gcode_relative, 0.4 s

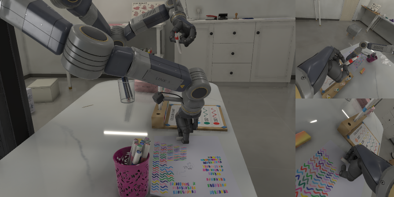R 538 -23 -3, 3 -13 -99, -22 97 -13, 10, tips 17 28 106, 18 63 106, 6 44 73, -10 40 65, -21 39 59. L 510 187 288, -38 -70 -60, -91 38 14, 1, tips 17 -34 106, 19 -55 108, 7 -45 62, -10 -43 56, -22 -41 51. Base. Camera 550 -766 404, -16 93 -33, 99 15 -3

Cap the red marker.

T1 G91 G1 X0.1 Y0.1 Z33.0 A0.0 B0.0 C0.0 S14.4
T1 M100 (index) 0.3 -0.2 -0.2
T1 M100 (ring) 0.0 0.0 0.9
T2 G91 G1 X0.0 Y0.0 Z0.0 A0.0 B0.0 C0.0 S0.0
